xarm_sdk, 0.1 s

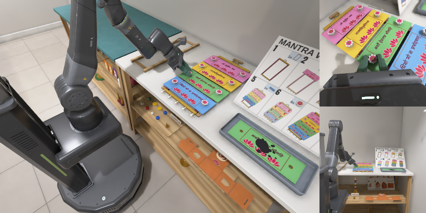R 568 -161 35, 45 -56 -69, -78 -62 -1, 28. Base. Camera 5 -586 551, 43 49 -75, 76 -65 1
arm.set_servo_cartesian([568.2, -161.0, 34.7, -179.5, -46.3, -51.8])
arm.set_gripper_position(219)
base.move(0.0, 0.0, 0.0)

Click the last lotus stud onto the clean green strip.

arm.set_servo_cartesian([567.8, -161.4, 32.5, -179.8, -45.2, -51.5])
arm.set_gripper_position(0)
